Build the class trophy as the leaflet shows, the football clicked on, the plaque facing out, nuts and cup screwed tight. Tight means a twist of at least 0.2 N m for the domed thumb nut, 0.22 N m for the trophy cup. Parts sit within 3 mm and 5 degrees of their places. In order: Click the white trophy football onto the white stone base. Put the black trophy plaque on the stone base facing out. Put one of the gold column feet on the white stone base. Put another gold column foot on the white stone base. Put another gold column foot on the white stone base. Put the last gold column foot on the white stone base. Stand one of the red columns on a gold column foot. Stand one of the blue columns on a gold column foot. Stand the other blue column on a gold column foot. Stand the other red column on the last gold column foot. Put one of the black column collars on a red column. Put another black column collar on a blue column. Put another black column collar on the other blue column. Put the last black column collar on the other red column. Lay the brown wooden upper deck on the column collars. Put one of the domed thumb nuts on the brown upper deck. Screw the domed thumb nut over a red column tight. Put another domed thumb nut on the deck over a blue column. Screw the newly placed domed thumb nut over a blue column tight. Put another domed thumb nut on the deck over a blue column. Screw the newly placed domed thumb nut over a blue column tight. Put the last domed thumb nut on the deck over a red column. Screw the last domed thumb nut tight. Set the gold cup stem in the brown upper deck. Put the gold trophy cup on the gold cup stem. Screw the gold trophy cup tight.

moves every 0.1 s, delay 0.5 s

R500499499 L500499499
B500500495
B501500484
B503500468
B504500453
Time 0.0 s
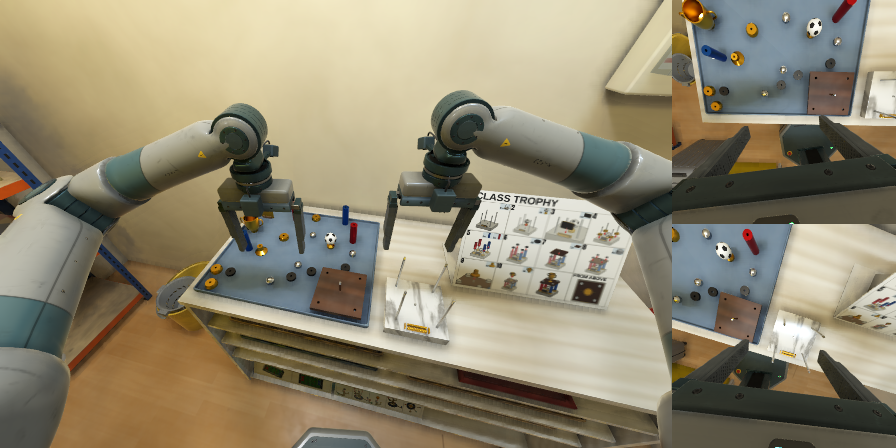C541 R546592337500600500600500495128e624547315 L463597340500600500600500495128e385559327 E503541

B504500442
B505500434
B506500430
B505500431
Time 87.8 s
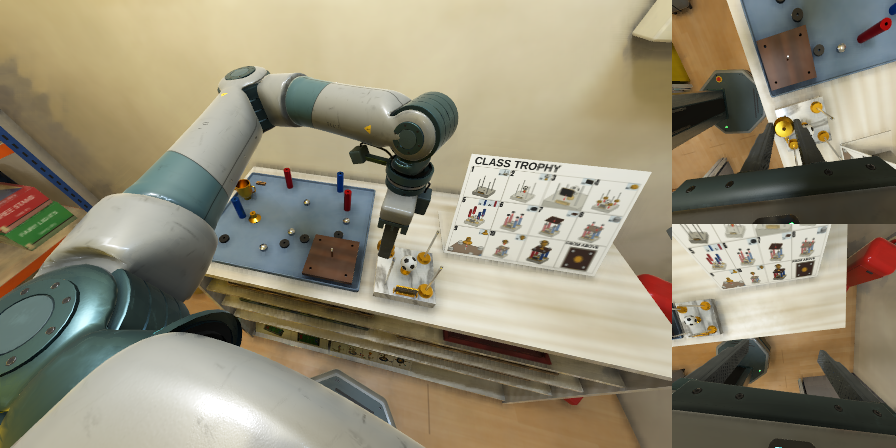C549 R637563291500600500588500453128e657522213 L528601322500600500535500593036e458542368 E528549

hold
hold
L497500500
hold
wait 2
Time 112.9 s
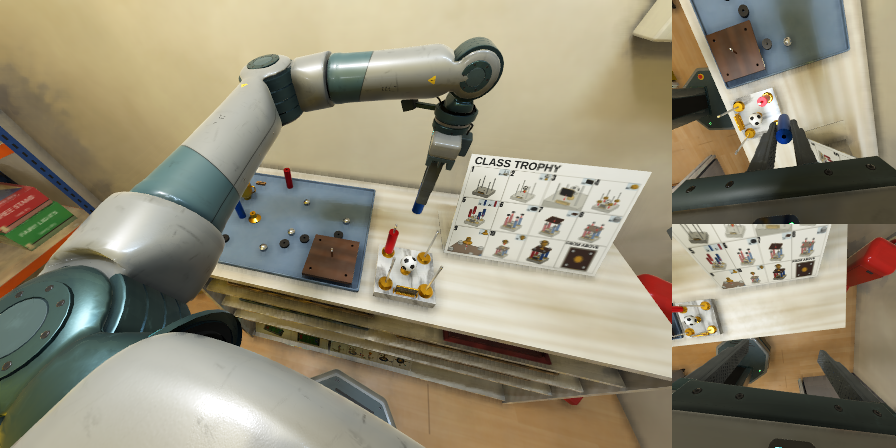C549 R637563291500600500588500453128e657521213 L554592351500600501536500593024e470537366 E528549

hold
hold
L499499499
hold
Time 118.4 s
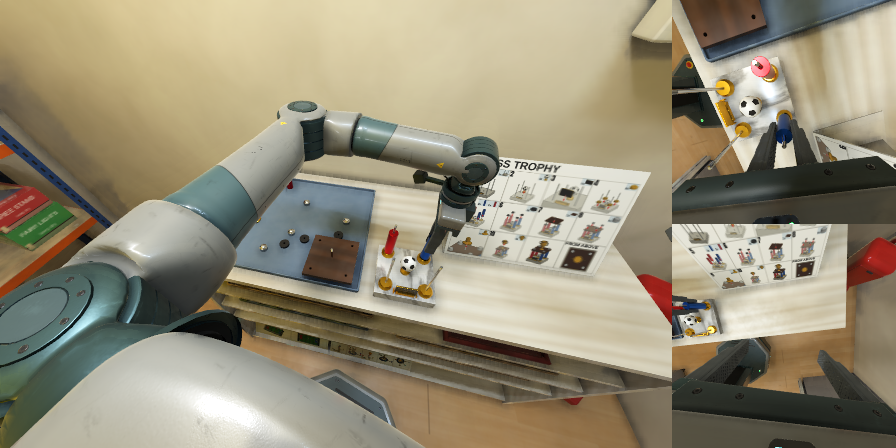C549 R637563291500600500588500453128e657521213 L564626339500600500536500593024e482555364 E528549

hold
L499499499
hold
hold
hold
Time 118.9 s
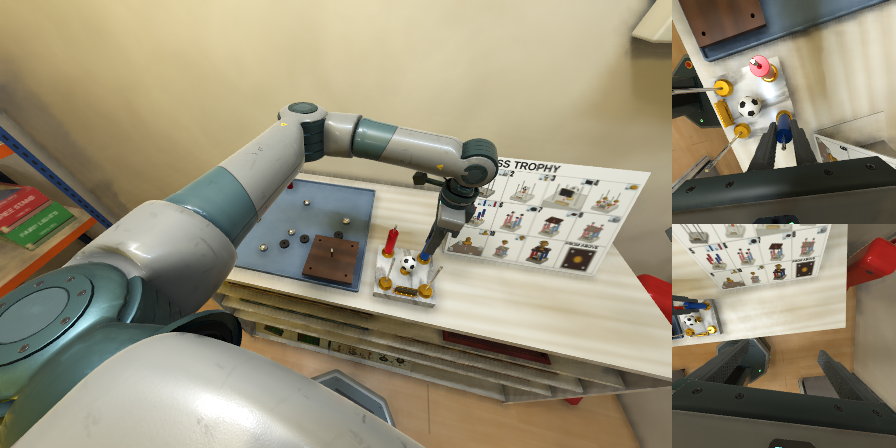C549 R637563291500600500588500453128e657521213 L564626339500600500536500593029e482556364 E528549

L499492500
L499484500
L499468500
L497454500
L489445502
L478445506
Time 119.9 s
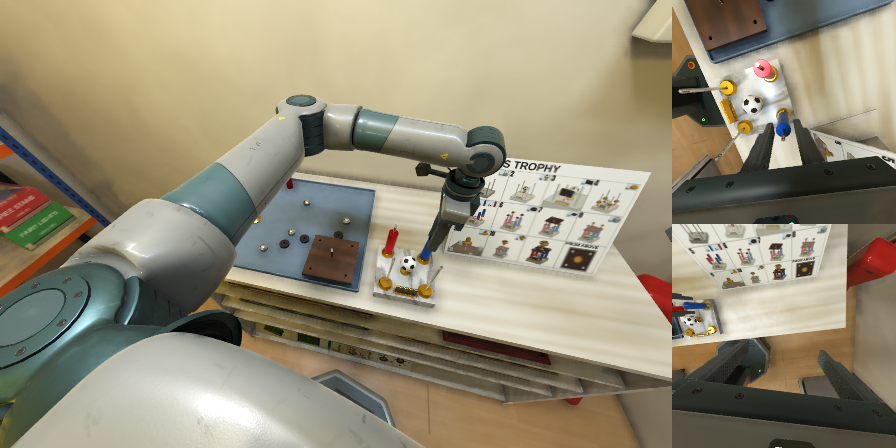C549 R637563291500600500588500453128e657522213 L564619339500600500536500593036e482551364 E528549

L428501522
L428503522
L428504522e428503498
L428505522
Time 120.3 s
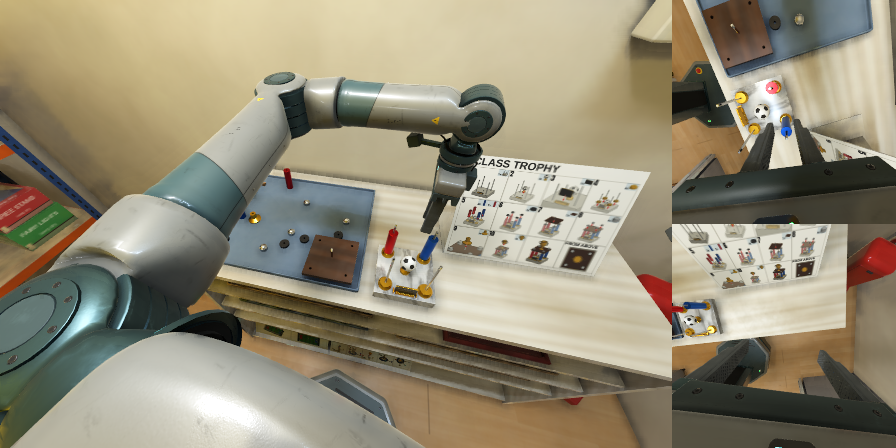C549 R637564291500600500588500453128e657522213 L554604343500600500536500593036e472543366 E528549

L428505523
L428505523
L428506523
L428506522
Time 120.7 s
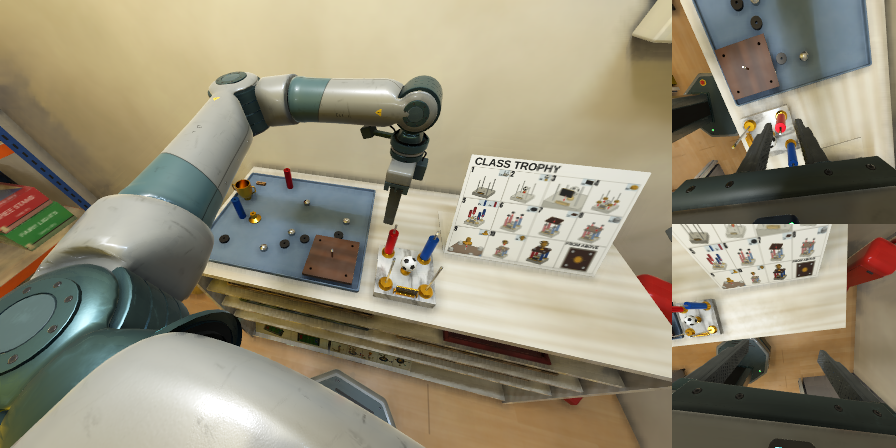C549 R637563291500600500588500453128e658522213 L532604350501600501536499593042e449545369 E528549

L428506522e432504474
L428506522
L428506522
L428506522
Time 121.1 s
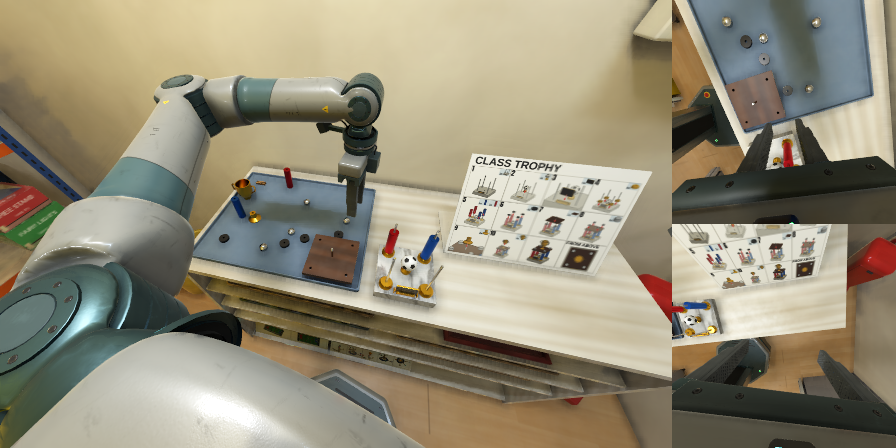C549 R637563291500600500588500453128e658521213 L510605358501600500536499593042e425545366 E528549

L429505523
L429505523
L429505522
L428505522
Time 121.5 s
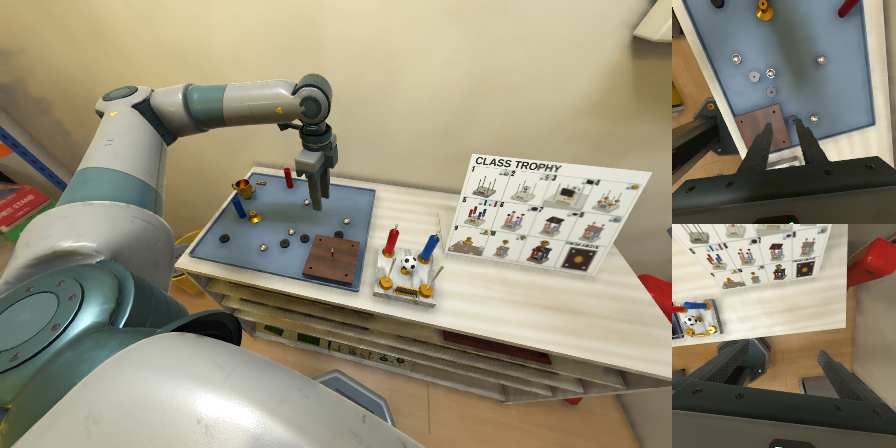C549 R637563291500600500588500453128e658521213 L487608365501600500536499593042e402548358 E528549

L429505522
L429505522
L430505522
L433506521
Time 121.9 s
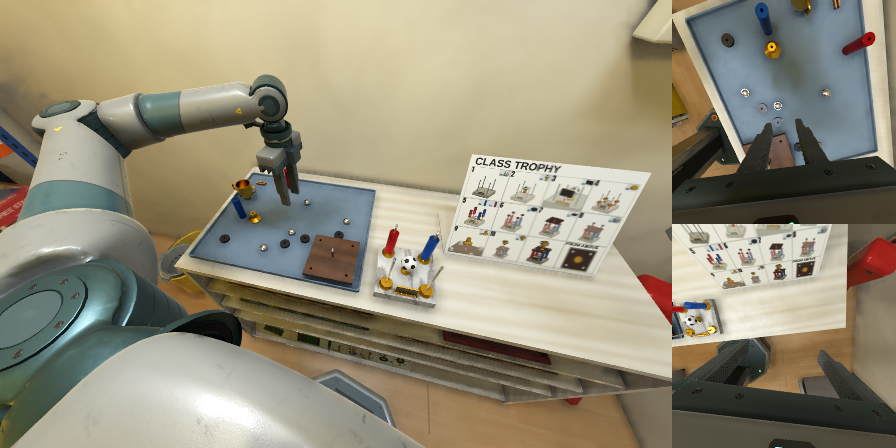C549 R637563291500600500588500453128e658522213 L464610373501600500537500593042e383550346 E528549

L440510519
L449515515
L463519511
L475522507
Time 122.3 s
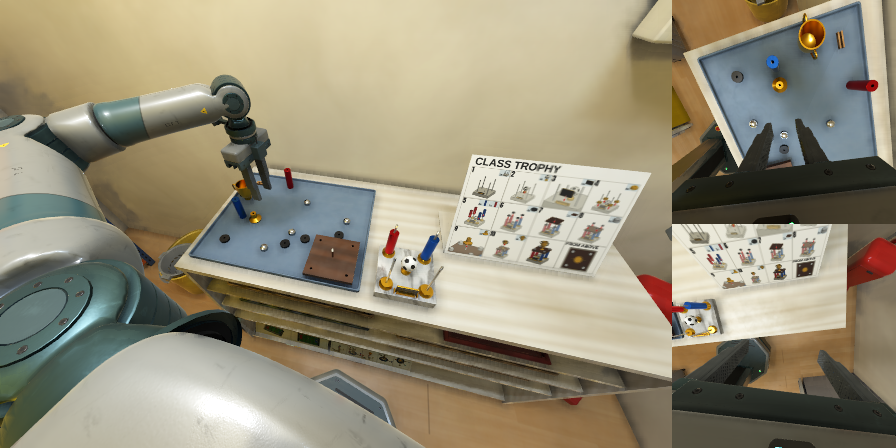C549 R637563291500600500588500453128e658522213 L442612381501600500536500593042e370551334 E528549

L487519503
L494515501
hold
hold
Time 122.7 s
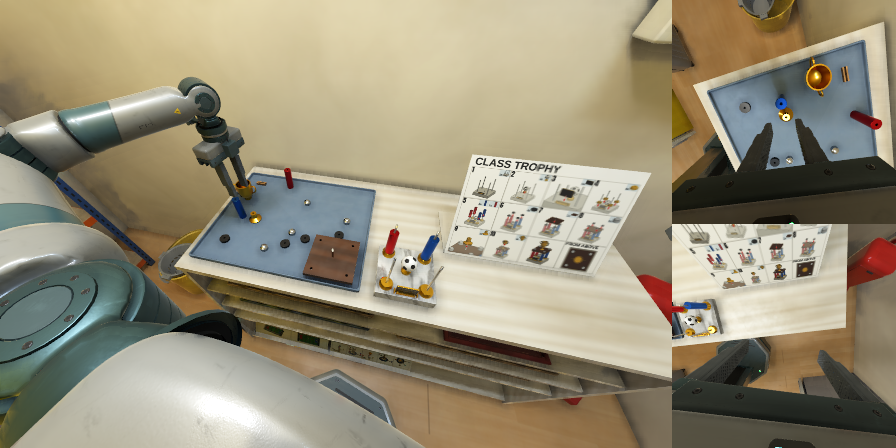C549 R637563292500600500588500453128e658522213 L422615387501600500537500593042e363551325 E528549

L500500499
hold
hold
hold
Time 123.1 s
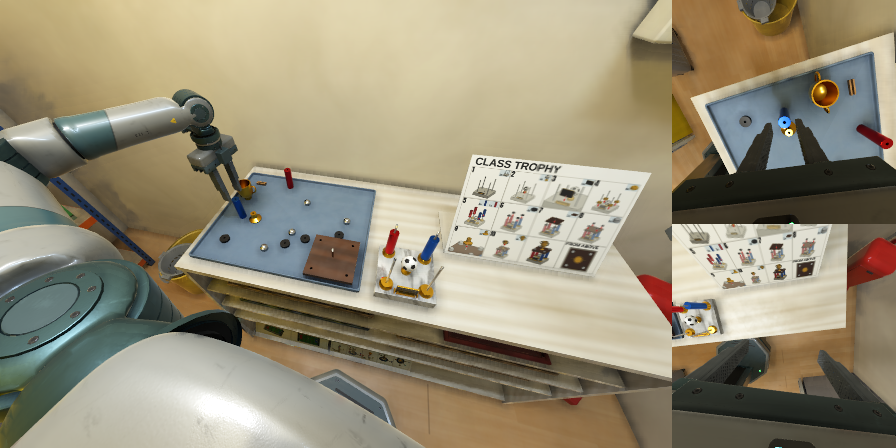C549 R637563292500600500588500453128e658522213 L416622389501600500536500593042e361552323 E528549

hold
L502499499
hold
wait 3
L500505498
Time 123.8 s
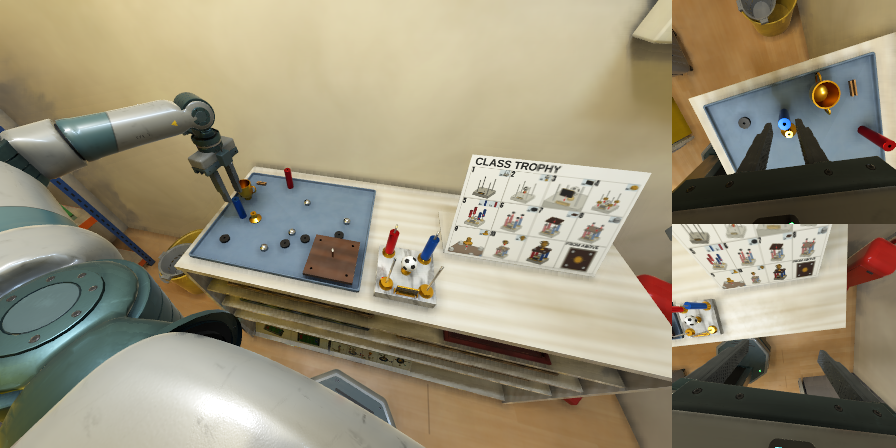C549 R637563292500600500588500453128e658522213 L415623389500600500536500593042e361552323 E528549

L500513498
L500524499
L500531499
L500531499
L500526499500500500500
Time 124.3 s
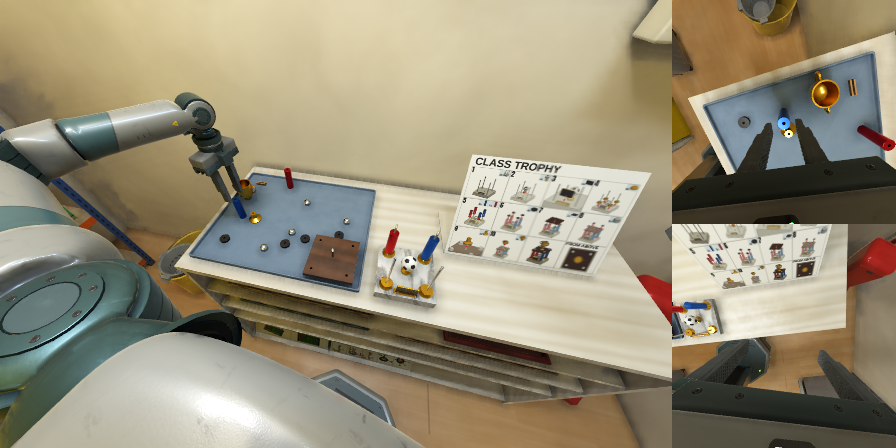C549 R637563292500600500588500453128e658522213 L416623389500600500536500593042e361552323 E528549

L500516499
L500508499
hold
hold
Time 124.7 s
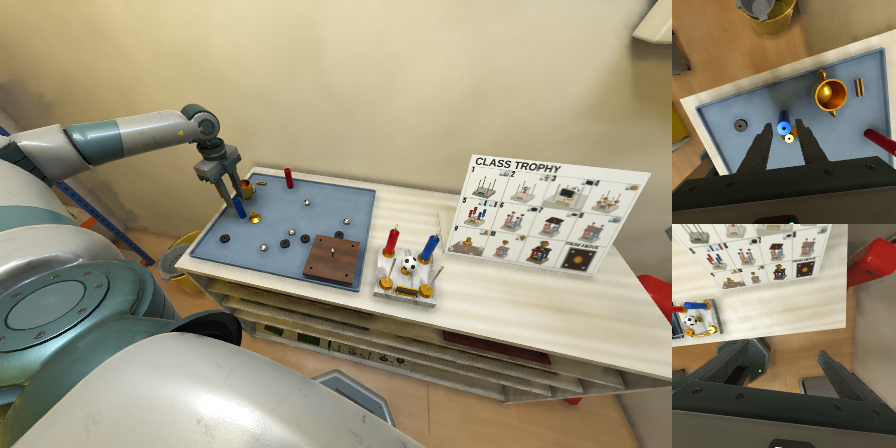C549 R637563292500600500588500453128e658522213 L416631389500600500536500593042e362553324 E528549

hold
L500499499500500500460
L500499499500500500460
L500499499500500500462
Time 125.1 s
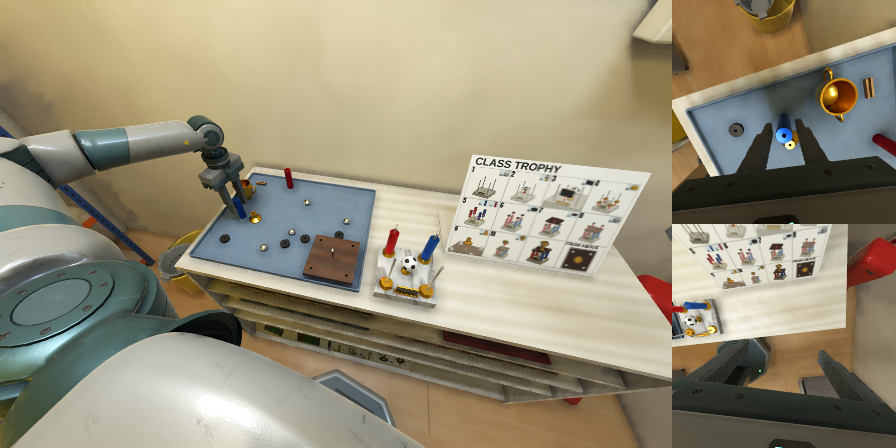C549 R637563292500600500588500453128e658522213 L416637389500600500536500593042e362554325 E528549

hold
hold
hold
L500493499
L501485499
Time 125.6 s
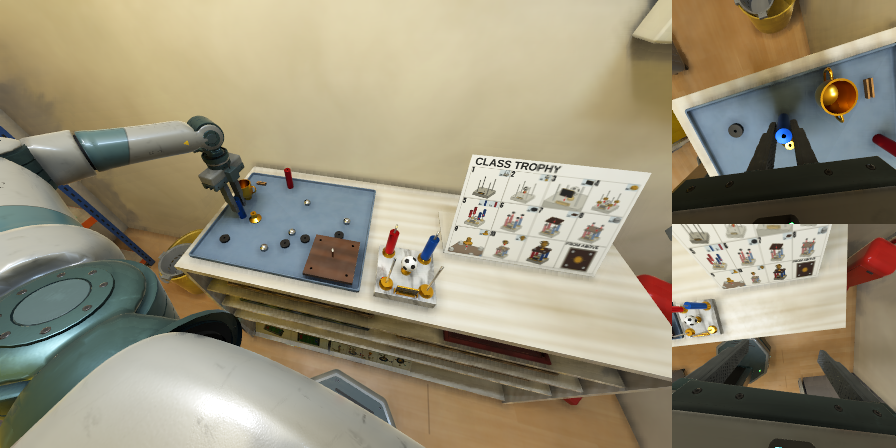C549 R637563292500600500588500453128e658522213 L416637389500600500536500593025e362554325 E528549

L502470498
L506459495
L520456489
L534460480e506494510
L548468474e511495516
L556475469e515496521
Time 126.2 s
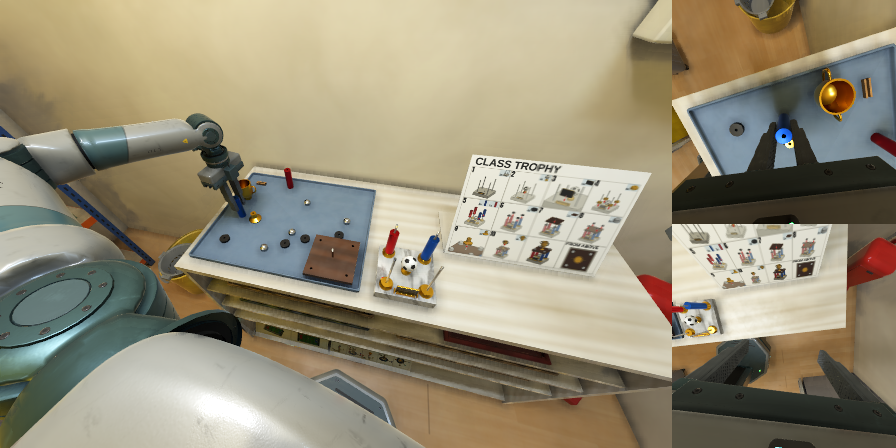C549 R637563292500600500588500453128e658522213 L416634389500600500536500593025e362554324 E528549

L560480467e519497526
L562482466e524498530
L562482466e528497532
L562482466e532497534
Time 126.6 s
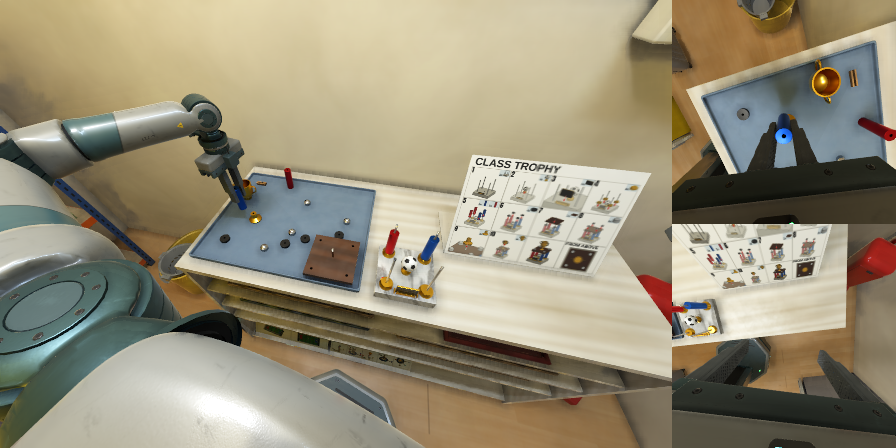C549 R637563292500600500588500453128e658522213 L423622386500600500536499593025e362552325 E528549

L562482466e537495535
L562482466e542493537
L562482465
L562482466
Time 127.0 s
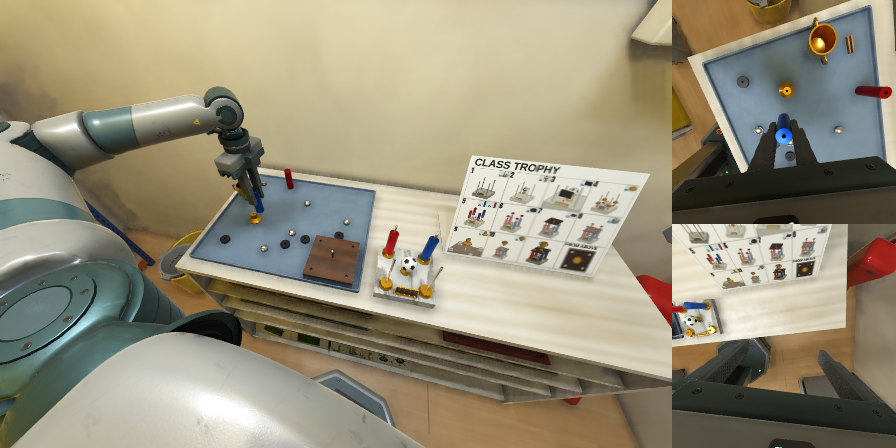C549 R637564292500600500588500453128e658522213 L442616376500600501536500593025e367551331 E528549

L561482466
L561482466
L561482465e565488534
L562482466e568484531
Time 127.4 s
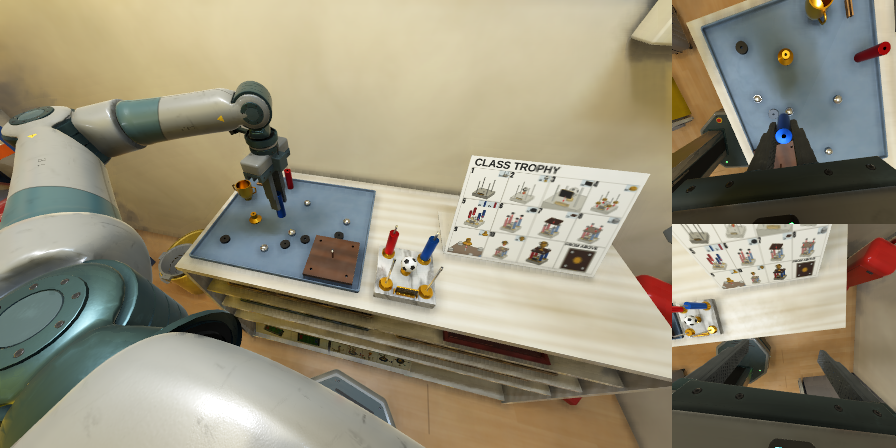C549 R637564291500600500588500453128e658522213 L462610365500600500536500593025e378550342 E528549

L562482466
L562483466
L561482466
L561482466
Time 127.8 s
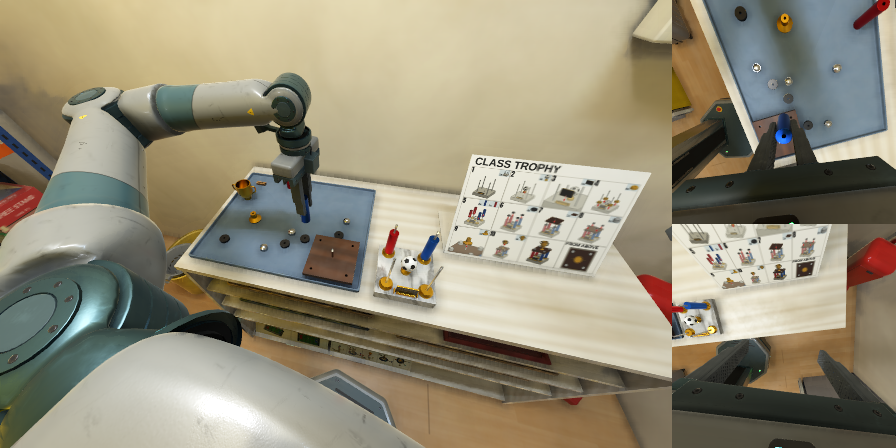C549 R637563291500600500588500453128e658522213 L482604355500600500536500593025e395547354 E528549

L561482466e577481509
L561483465
L562484466
L561486466
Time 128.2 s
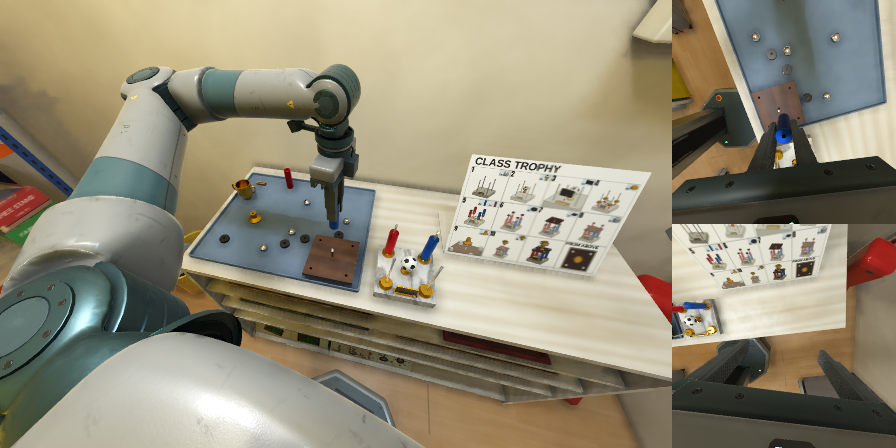C549 R637563291500600500588500453128e658522213 L502599344500600500536500593025e417541364 E528549

L560490467
L558494468500501499500
L553496471
L546497474
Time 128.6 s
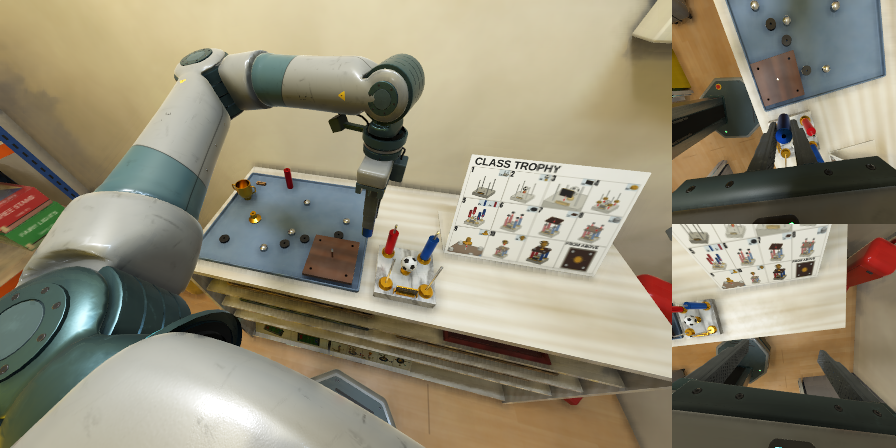C549 R637563291500600500588500453128e658522213 L522593333500600500536500593025e442535368 E528549

L537497479
L530498483e533495489
L521498487
L514498491
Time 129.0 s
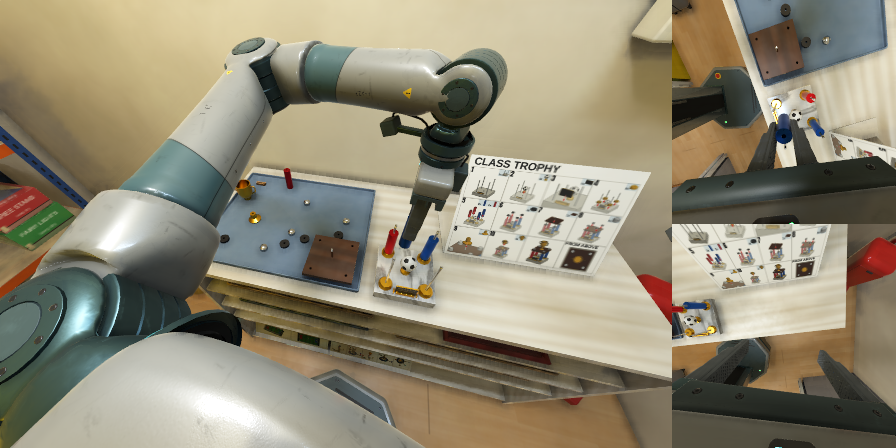C549 R637564291500600500588500453128e657522213 L541590323499600500537500593025e466531366 E528549

hold
hold
hold
hold
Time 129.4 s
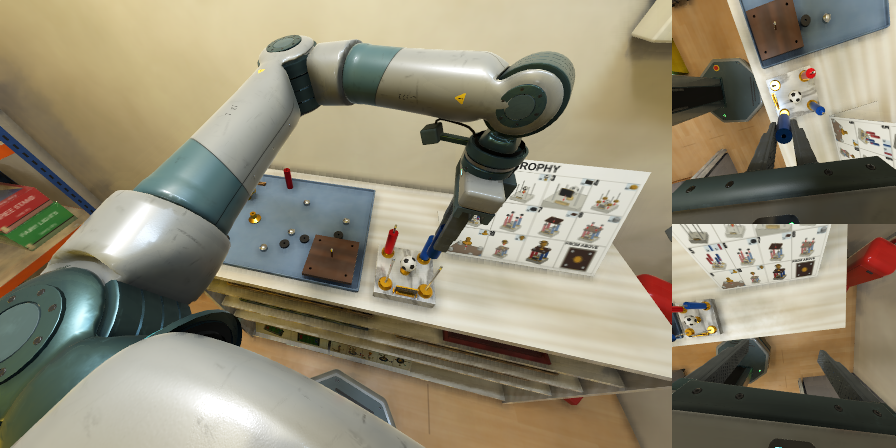C549 R637564291500600500588500453128e657522213 L553590317500600500537500593025e481530362 E528549

hold
hold
L498500499
L497500500
hold
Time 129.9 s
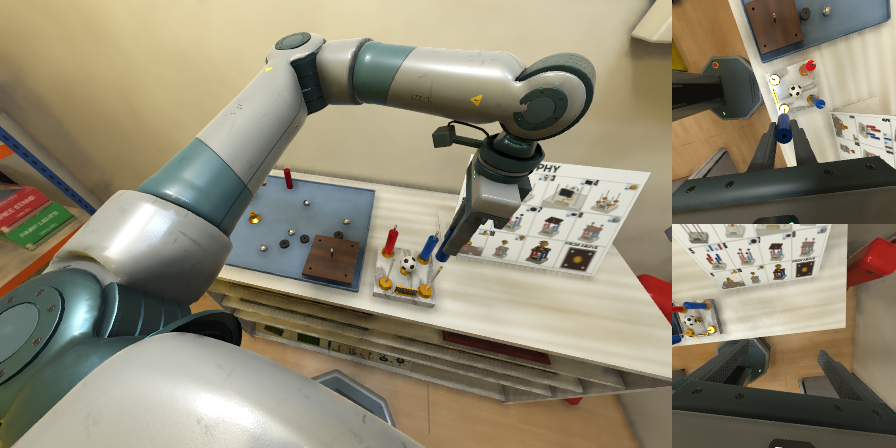C549 R637564291500600500588500453128e657522213 L556590315500600500537500593025e485529360 E528549

hold
hold
hold
hold
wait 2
